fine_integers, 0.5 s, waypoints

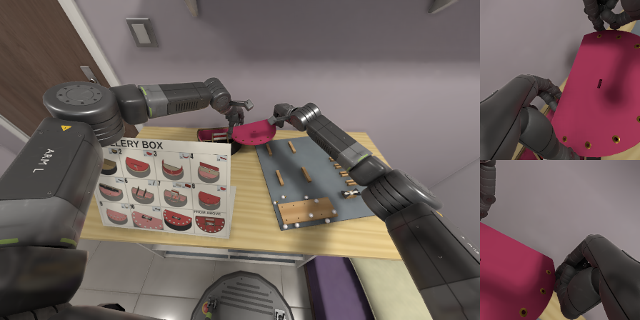R 752 -39 107, 37 16 -91, 86 32 40, 0, tips 21 44 80, 17 47 124, 6 44 75, -10 40 66, -22 39 60. L 677 127 111, -2 0 -100, -97 24 2, 75, tips 11 9 123, 23 -89 126, 6 -74 125, -10 -41 59, -22 -40 53. Base. Head 9 42. Camera 126 13 536, 66 12 -75, 16 -99 -2
75173,-3904,10664,16398,23670,5185,0,2137,4384,8042,1743,4679,12377,580,4374,7468,-1001,4017,6629,-2216,3902,5970,67705,12712,11066,19336,-24599,-250,7532,1053,871,12320,2330,-8949,12598,618,-7374,12527,-998,-4143,5863,-2180,-4034,5341,0,0,0,1616,7407

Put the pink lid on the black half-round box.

74108,1466,10691,17424,22777,5003,0,2214,4452,8134,1733,4420,12295,579,4374,7459,-1003,4017,6619,-2213,3903,5962,68418,18096,11170,18229,-25499,-235,6013,1467,-128,12548,2355,-8816,12609,633,-7171,12509,-1004,-4157,5846,-2154,-4034,5333,-1,1,5,1600,7402
